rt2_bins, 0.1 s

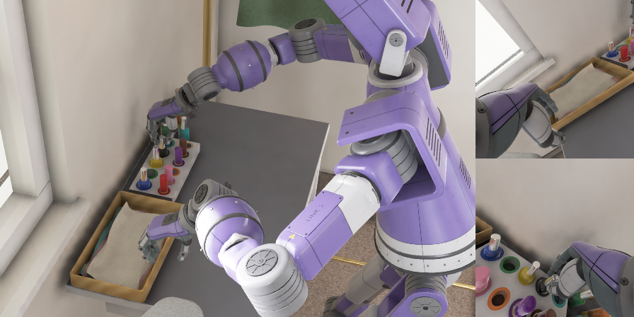R 605 -213 74, 3 -1 -100, 100 0 3, 8, tips 15 33 124, 24 58 125, 7 56 126, -10 43 56. L 441 215 118, 1 0 -100, -100 0 -1, 42, tips 15 -18 124, 21 -75 125, 4 -75 125, -12 -76 122. Base. Camera 66 1254 1281, 17 -76 -63, -97 -25 4

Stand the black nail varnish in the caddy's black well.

0 128 128 128 128 128 128 227 128 128 128 127 129 128 128 129 128 128 128 128 128 128 128 128 128 128 144 128 128 128 128 128 128 128 128 128 128 128 128 128 128 128
